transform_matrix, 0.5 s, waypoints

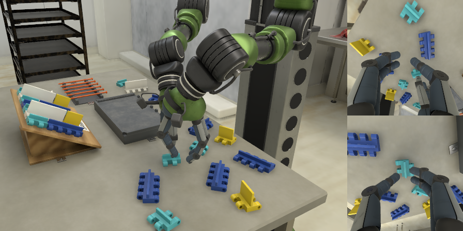R 441 177 66, 0 0 -100, -36 -93 0, 22, tips 0 -20 146, 12 19 147, -12 19 147. L 484 310 116, 0 0 -100, 67 -74 0, 21, tips 0 20 146, 12 -18 146, -12 -18 146. Base. Camera 802 807 482, -46 -78 -42, -86 50 1
right matrix: 0.933 -0.359 0.004 0.441 -0.359 -0.933 -0.003 0.177 0.005 0.002 -1.000 0.066; gripper: 0.022; thumb: 0.000 -0.020 0.146; index: 0.012 0.019 0.147; middle: -0.012 0.019 0.147
left matrix: 0.744 0.668 -0.001 0.484 0.668 -0.744 -0.001 0.310 -0.001 0.000 -1.000 0.116; gripper: 0.021; thumb: 0.000 0.020 0.146; index: 0.012 -0.018 0.146; middle: -0.012 -0.018 0.146
base: 0.000 0.000 0.000

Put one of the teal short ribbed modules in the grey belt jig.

right matrix: 0.933 -0.359 0.005 0.442 -0.359 -0.933 -0.002 0.178 0.006 0.000 -1.000 0.062
left matrix: 0.744 0.668 -0.001 0.485 0.668 -0.744 -0.001 0.310 -0.002 0.000 -1.000 0.116; gripper: 0.022; index: 0.012 -0.019 0.147; middle: -0.012 -0.019 0.147
